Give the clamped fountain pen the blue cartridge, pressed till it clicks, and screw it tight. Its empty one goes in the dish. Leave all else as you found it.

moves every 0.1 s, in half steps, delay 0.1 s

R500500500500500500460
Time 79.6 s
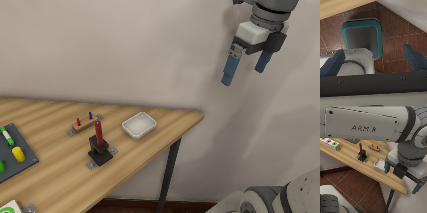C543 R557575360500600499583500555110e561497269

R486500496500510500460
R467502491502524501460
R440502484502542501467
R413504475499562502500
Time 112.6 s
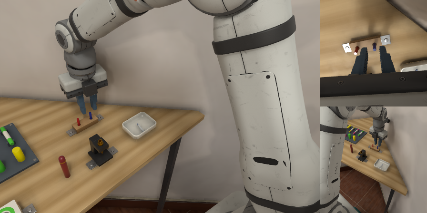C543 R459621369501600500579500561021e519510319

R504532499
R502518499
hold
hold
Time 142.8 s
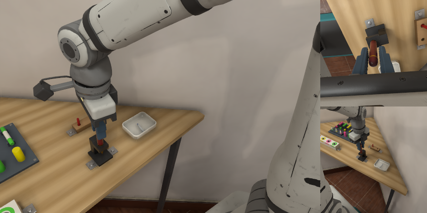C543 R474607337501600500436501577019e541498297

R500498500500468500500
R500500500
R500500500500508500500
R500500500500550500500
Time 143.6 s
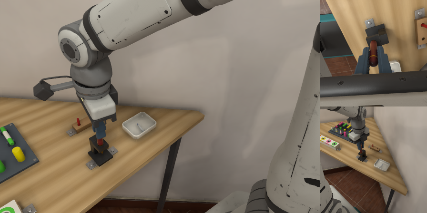C543 R474607337501600500457501590013e541498297

R500500500500620500500
R500500500500620500500
R500500500500620500500
R500500500500620500500
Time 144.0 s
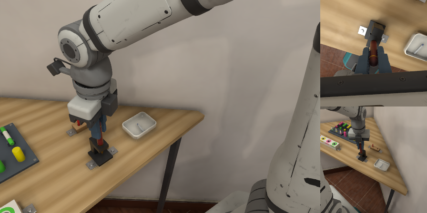C543 R474607337501600500543500590013e541498297

R500500500500622500500
R500500500500622500500
R499500502500620500500
R499500502500620500500
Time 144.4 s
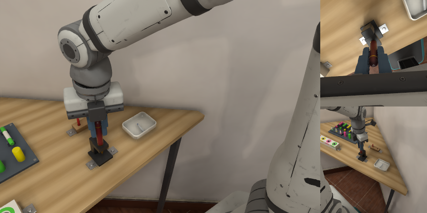C543 R474607337501600500598499522013e541498297

R500500500500620500500
R500500500502620501500
R500500500502620501500
R501500502500620500500
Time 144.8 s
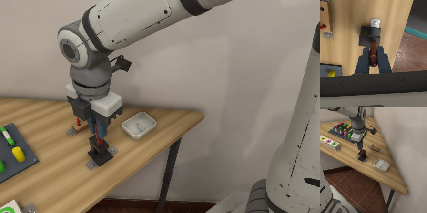C543 R473607337501600500578499438013e541498297

R501500502500618500500
R502500501500608500500
R502500501500590500500
R500500500500554500500
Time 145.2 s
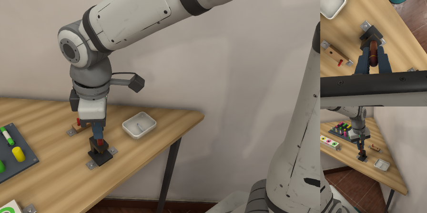C543 R474607337501600500504500400014e541498297

hold
hold
hold
R500500500500502500511
hold
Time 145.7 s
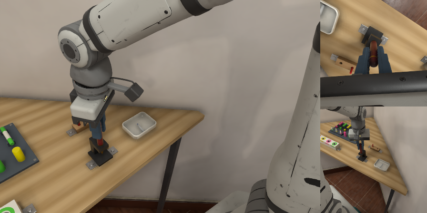C543 R474607337501600500481500402013e541498297

hold
hold
R500490500500500500540
R500474500500500500540
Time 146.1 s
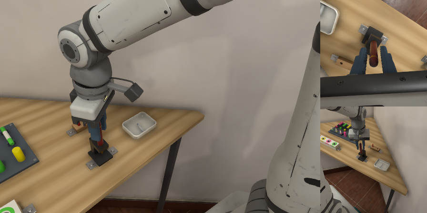C543 R474607337501600500480500402024e541498297

R500454500500500500540
R500432500500500500540
R500422500500500500540
R500422500500500500540
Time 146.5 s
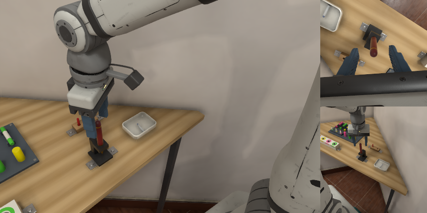C543 R474598337501600500480500402060e545497295

R500436500500500500540
R500456500500500500532
R500476500
hold
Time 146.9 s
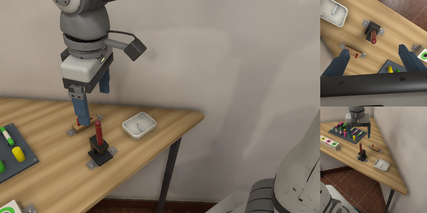C543 R474584337501600500480500402096e550496292

hold
R500500500
hold
hold
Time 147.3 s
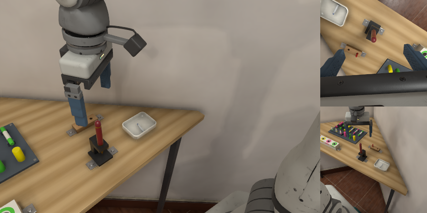C543 R474583337501600500480500402110e550496292

hold
hold
hold
hold
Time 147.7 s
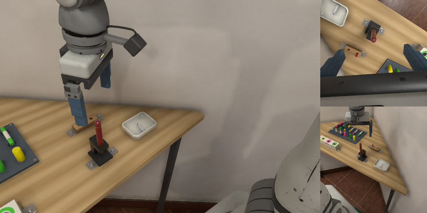C543 R474583337501600500480500402110e550496292

hold
hold
hold
hold
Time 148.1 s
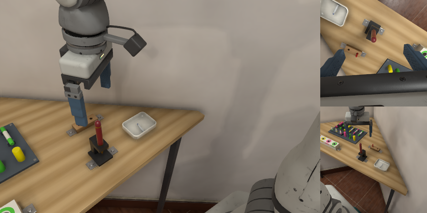C543 R473583337501600500480500402110e550496292

done
